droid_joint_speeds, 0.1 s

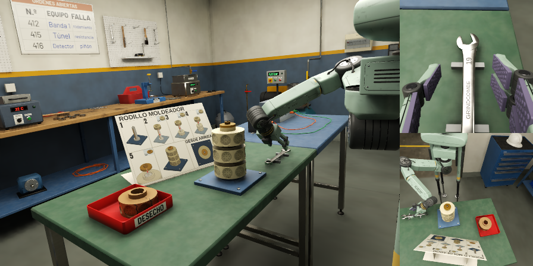R joints 64 112 -106 121 -117 100 133, 682 -237 869, 18 -75 -63, -97 -24 0, 64. Torso joints 620. Base. Camera -29 759 1213, 77 -60 -22, -63 -77 -8

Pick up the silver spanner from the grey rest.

[-0.05, -0.14, -0.19, -0.03, -0.18, -0.05, 0.09, 0.62, 0.000, 0.000, 0.000, 0.00]
